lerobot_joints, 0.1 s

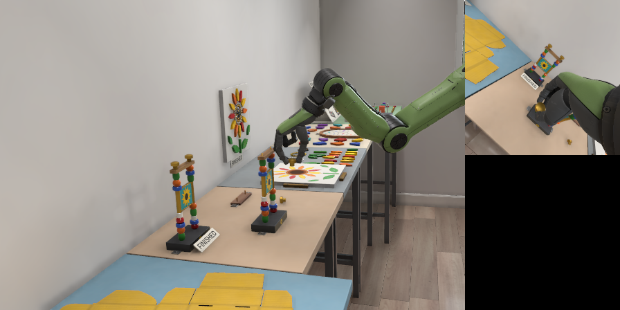R joints 48 30 83 -103 31, 607 -449 235, -4 -2 -100, 64 -77 -1, 16, tips 15 31 124, 23 63 125, 6 61 125, -10 43 56. Torso joints 698. Base. Camera 1554 459 554, -62 -76 -22, -77 64 -6
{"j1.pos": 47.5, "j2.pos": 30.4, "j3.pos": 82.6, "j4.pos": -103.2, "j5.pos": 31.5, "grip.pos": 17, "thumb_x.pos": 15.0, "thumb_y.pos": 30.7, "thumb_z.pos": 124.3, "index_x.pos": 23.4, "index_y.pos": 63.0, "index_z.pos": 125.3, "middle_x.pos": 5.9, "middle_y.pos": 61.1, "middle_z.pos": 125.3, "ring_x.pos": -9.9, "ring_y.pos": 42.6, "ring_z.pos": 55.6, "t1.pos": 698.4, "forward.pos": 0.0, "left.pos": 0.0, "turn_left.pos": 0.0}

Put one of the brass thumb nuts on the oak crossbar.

{"j1.pos": 53.4, "j2.pos": 34.4, "j3.pos": 74.1, "j4.pos": -101.2, "j5.pos": 31.4, "grip.pos": 1, "thumb_x.pos": 16.4, "thumb_y.pos": 44.7, "thumb_z.pos": 120.3, "index_x.pos": 22.8, "index_y.pos": 55.5, "index_z.pos": 122.5, "middle_x.pos": 5.7, "middle_y.pos": 55.5, "middle_z.pos": 122.5, "ring_x.pos": -9.9, "ring_y.pos": 42.7, "ring_z.pos": 55.6, "t1.pos": 698.4, "forward.pos": 0.0, "left.pos": 0.0, "turn_left.pos": 0.0}
